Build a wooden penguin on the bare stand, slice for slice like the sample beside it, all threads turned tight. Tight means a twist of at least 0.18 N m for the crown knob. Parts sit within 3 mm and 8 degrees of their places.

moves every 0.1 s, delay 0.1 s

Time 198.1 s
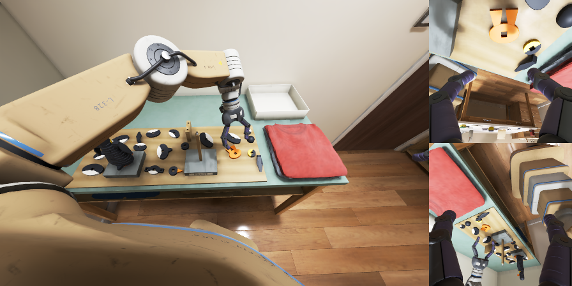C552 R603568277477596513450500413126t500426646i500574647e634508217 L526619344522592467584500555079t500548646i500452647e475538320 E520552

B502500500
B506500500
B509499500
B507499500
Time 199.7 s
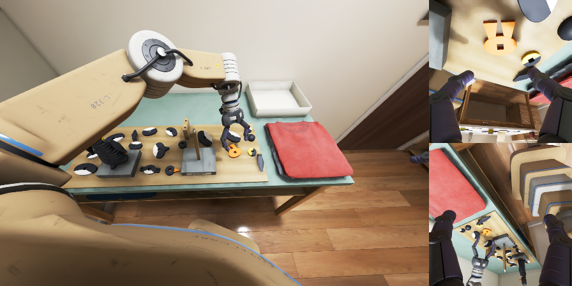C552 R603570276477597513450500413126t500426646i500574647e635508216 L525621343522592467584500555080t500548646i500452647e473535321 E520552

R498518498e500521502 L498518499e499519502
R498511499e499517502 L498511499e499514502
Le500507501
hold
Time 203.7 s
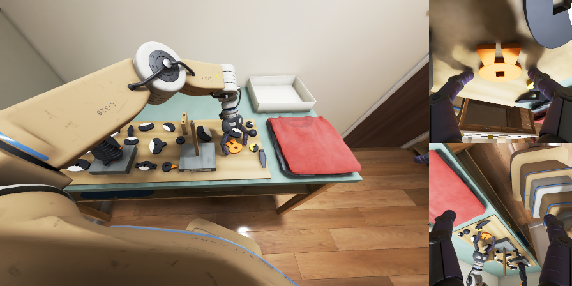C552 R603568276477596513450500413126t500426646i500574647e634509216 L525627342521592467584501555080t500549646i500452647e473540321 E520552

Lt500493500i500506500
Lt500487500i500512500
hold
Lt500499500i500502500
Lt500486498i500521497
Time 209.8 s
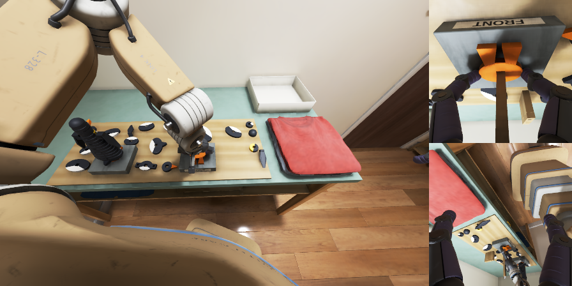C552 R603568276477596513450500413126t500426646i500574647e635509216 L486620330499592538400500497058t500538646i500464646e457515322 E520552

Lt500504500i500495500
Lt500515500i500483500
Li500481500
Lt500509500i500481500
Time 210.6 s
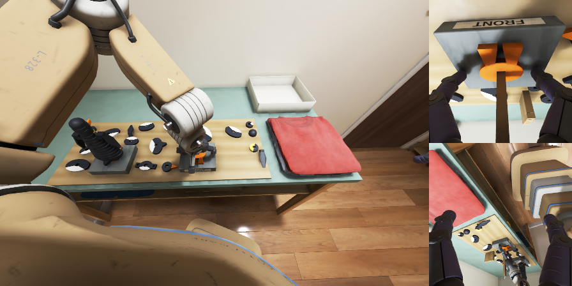C552 R603568276477596513450500413126t500426646i500574647e635509216 L486620330499592538400500497096t500553646i500440646e457515322 E520552

Li500508501
hold
L498498498i500505500
L498494492i500504500
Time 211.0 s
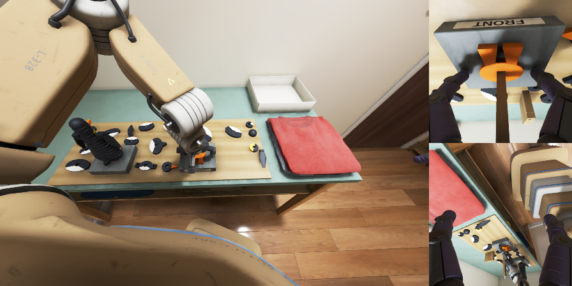C552 R603568276477596513450500413126t500426646i500574647e635509216 L486620330499592538400500497091t500553646i500445647e457515322 E520552

L496491486500501500500i500502500
L489489486500508500500e493489497
L481489492500517500500e474489502
L475491500500528500500i500499500e442500512
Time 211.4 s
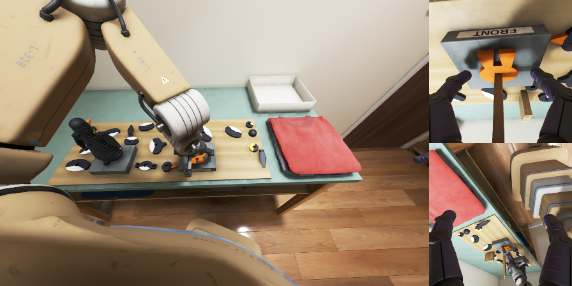C552 R603568276477596513450500413126t500426646i500574647e634509216 L484617326501592539400500502088t500553646i500449647e457512321 E520552

L472494506500537500500e409518516
L474497509500540500500e391535507
L475497511500541500500e393539488
L475497511500543500500e405535472
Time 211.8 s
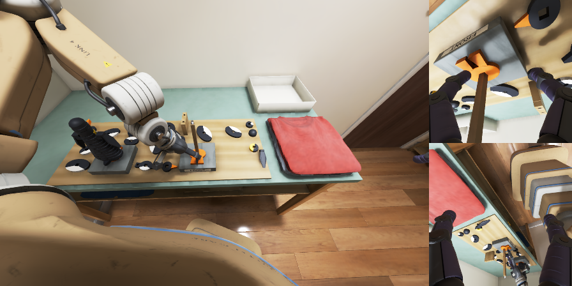C552 R603568276477596513450500413126t500426646i500574647e635509216 L475614327519592533412501548088t500553646i500448647e424518325 E520552

L478497511501543500500e428526467
L479498512501545499500e449519469
L480498513500545499500
L481498512500544500500
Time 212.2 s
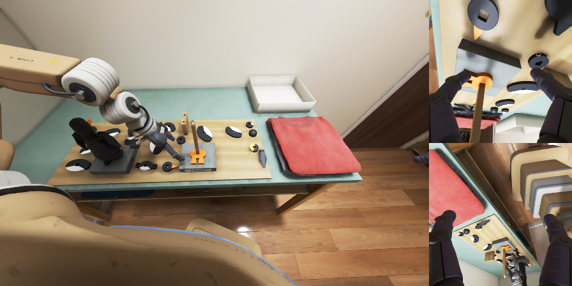C552 R603568276477596513450500413126t500426646i500574647e635509216 L466614332535592516458501591088t500553646i500448647e391529312 E520552

L481498512501544500500
L481498512501544500500
L481498512500544500500
L481499512500544500500e529496521
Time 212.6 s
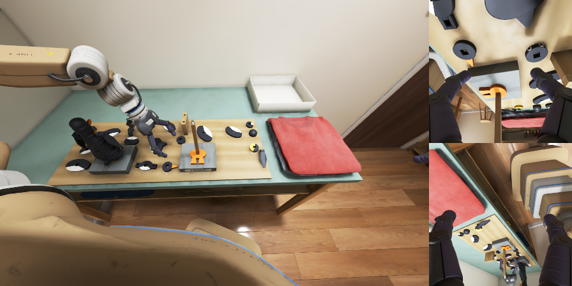C552 R603568276477597513450500413126t500426646i500574647e635509216 L457613337538592491522500598088t500553646i500448647e390530311 E520552

L481500512500544500500e534495523
L481501512500542500500
L480501513501541500500
L481503511501536501500
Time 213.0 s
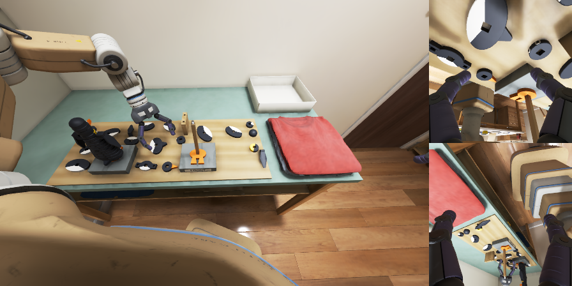C552 R603568276477597513450500413126t500426646i500574647e635509216 L449614342526592470575500566088t500553646i500448647e403527320 E520552

L483506509501529501500
L489509506501518501500
L494511502501509500500
L496508500
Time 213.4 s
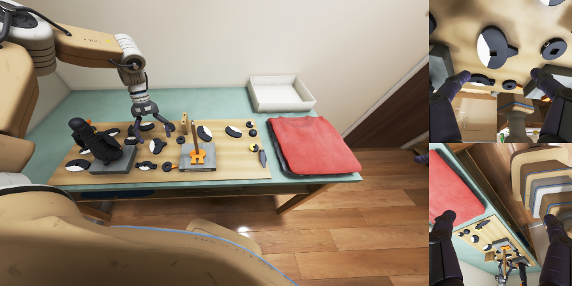C552 R603568276477597513450500413126t500426646i500574647e635509215 L441616346512592462596500529088t500553646i500448647e416526325 E520552

hold
hold
hold
hold
hold
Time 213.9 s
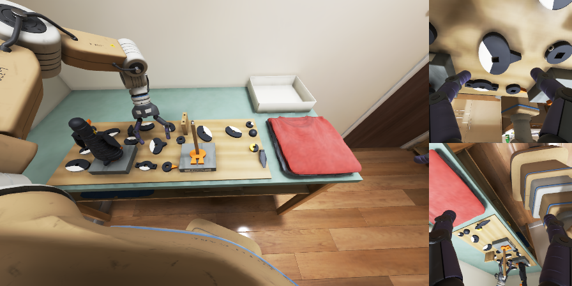C552 R603568276477597513450500413126t500426646i500574647e635509216 L440619346511592463596500527088t500553646i500448647e417527325 E520552

L502498499
hold
hold
hold
L499507498499500501500
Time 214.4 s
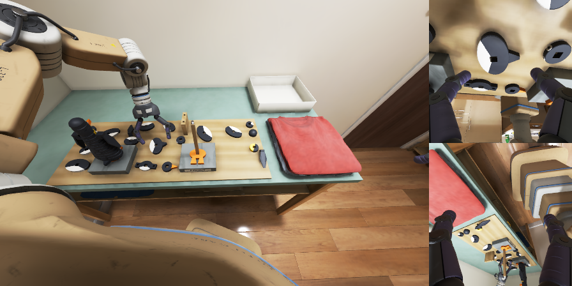C552 R603568276477597513450500413126t500426646i500574647e635509216 L441619346511592463596500527088t500553646i500448647e417527326 E520552

L499515498
L500517498500500501500e505517504
L500514498e502517503
L499510499
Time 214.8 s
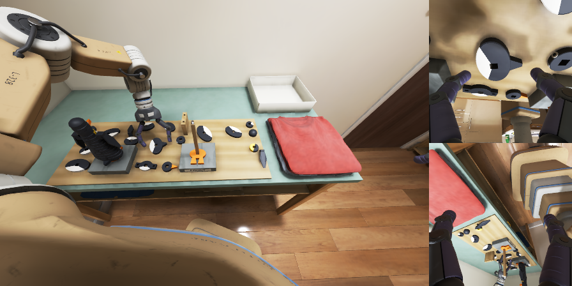C552 R603568276477597513450500413126t500426646i500574647e635509216 L441624346509592461596501527088t500553646i500448647e418531327 E520552

L499507499
hold
hold
hold
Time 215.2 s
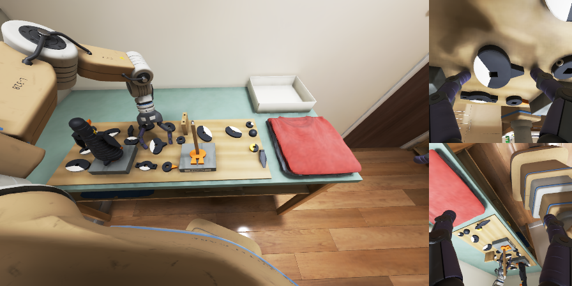C552 R603568276477597513450500413126t500426646i500574647e635509216 L441627346509592462596501527088t500552646i500448647e418534327 E520552

Lt500494500i500506500
Lt500488500i500512500
hold
Li500511500
L498501498t500492500i500505500
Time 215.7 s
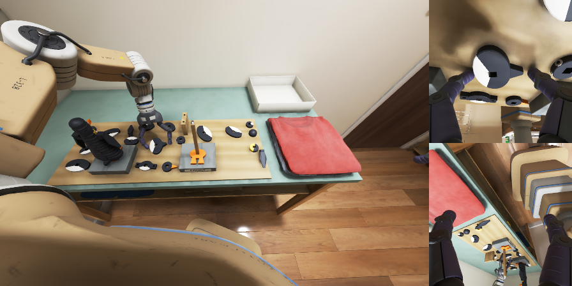C552 R603568276477596513450500413126t500426646i500574647e635509216 L441627346510592462596501527075t500547646i500455647e418534327 E520552

Lt500504500i500502500
Lt500489499i500522497
Lt500475496i500540489
L499499498t500464491i500551480
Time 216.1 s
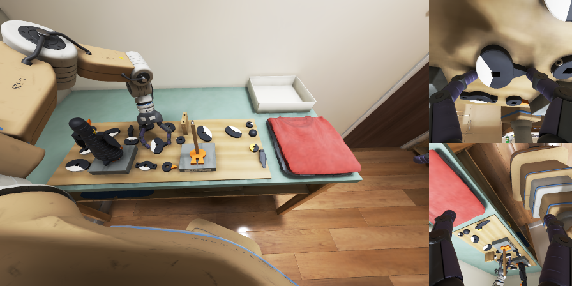C552 R603568276477596513450500413126t500426646i500574647e635509216 L441627346510592462596501527070t500546646i500460646e418534327 E520552

L500490498i500546482
L502479497500498501500t500464492
L508467496500492500500t500471495i500538488
L513458494500485500500t500478497i500529493
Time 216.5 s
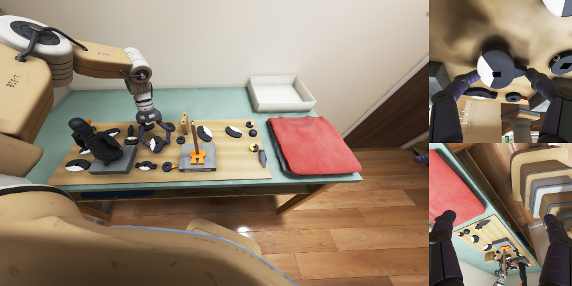C552 R603568276477597513450500413126t500426646i500574647e635509215 L442623346510592462596501528065t500544646i500463646e417531326 E520552

L518452492499479500500t500479497i500528493
L522450490499474500500i500529493e482477487
L524450489499471500500t500477497i500531492e481474484
L524452489499470500500t500476496i500532491e481480484
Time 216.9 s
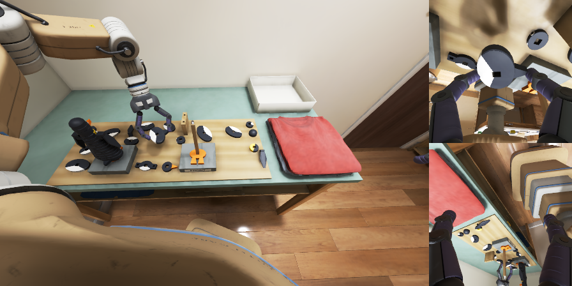C552 R603568276477597513450500413126t500426646i500574647e635509215 L449604344520592467584501555066t500545646i500463646e409522321 E520552

L525452489499468500500e482484484
L526452489499467500500e485485484
L528453488499468499500e490486487
L531457487499470499500
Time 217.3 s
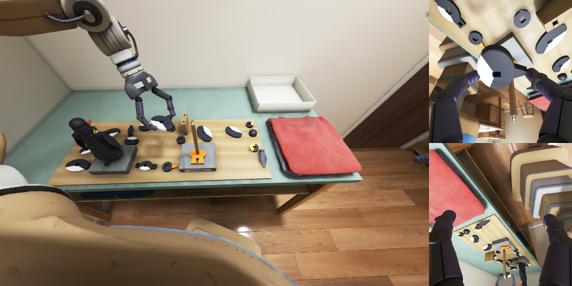C552 R603568276477597513450500413126t500426646i500574647e635509216 L461584340532592480550501586065t500544646i500463646e400514314 E520552

L535465486499472500500
L538476485499475500500
L537488486499480499500
L532500488499486499500
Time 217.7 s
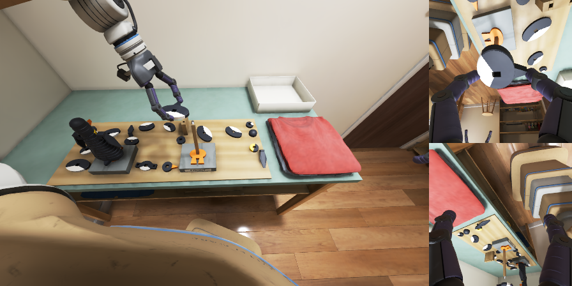C552 R603568276477597513450500413126t500426646i500574647e635509216 L476570335538592495511501599065t500544646i500463646e401509312 E520552

L521507492500491499500
L510509495500495499500
L503506497
Lt500477497i500531492
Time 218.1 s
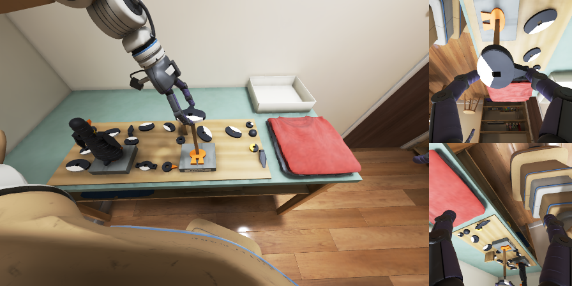C552 R603568276477597513450500413126t500426646i500574647e635509216 L486572332539592500496502600065t500544646i500463646e406509315 E520552

hold
hold
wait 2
L499499500t500476496i500532491
hold
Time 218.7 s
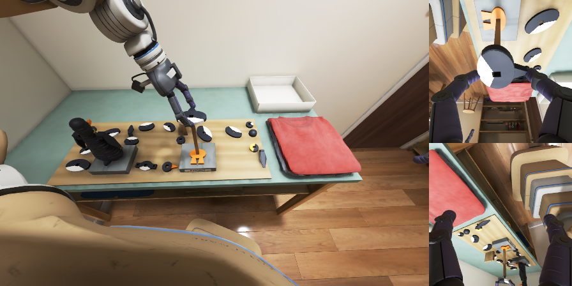C552 R603568276477596513450500413126t500426646i500574647e635509216 L486572332539592500496502600066t500545646i500463646e406509315 E520552

hold
L499499499
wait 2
L500500498501500500500
L500502498
L500505498501500500500
